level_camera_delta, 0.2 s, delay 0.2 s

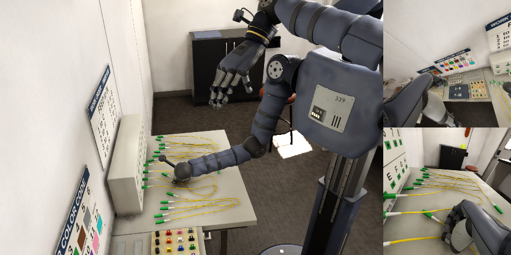R -114 889 976, -40 90 18, 41 0 91, 0, tips 18 38 107, 19 51 108, 6 43 74, -10 41 66, -21 39 59. L 88 316 657, 0 100 0, 84 0 54, 96, tips 15 12 123, 21 -106 124, 4 -106 125, -13 -107 122, -28 -104 102. Base. Camera 1787, -2 53 85, 100 5 0

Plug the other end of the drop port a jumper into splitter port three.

R502500499500500500501t501507497i502493496m500500497r500500497l500500498 L500500500 B500500500
